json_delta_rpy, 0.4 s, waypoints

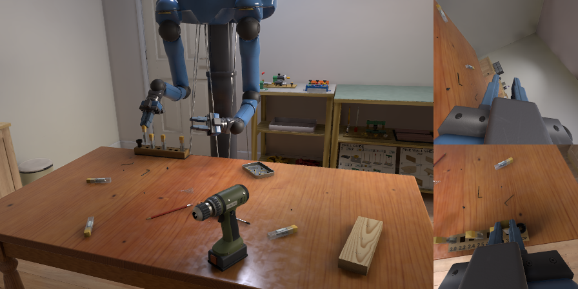R 430 -210 899, 71 -1 -71, -1 -100 0, 16. L 489 72 940, 71 -67 23, -50 -26 82, 28. Base. Camera 1910 695 1367, -89 -32 -32, -33 94 -3

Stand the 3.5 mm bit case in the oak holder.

{"right": {"position": {"x": -0.5, "y": 3.1, "z": -6.0}, "rotation": {"roll": 0.6, "pitch": 0.4, "yaw": 0.5}, "grip": 0.13}, "left": {"position": {"x": 0.1, "y": 0.1, "z": -0.1}, "rotation": {"roll": 0.0, "pitch": -0.1, "yaw": 0.0}}, "base": {"forward": -0.2, "left": -0.1, "turn_left": 0.0}}
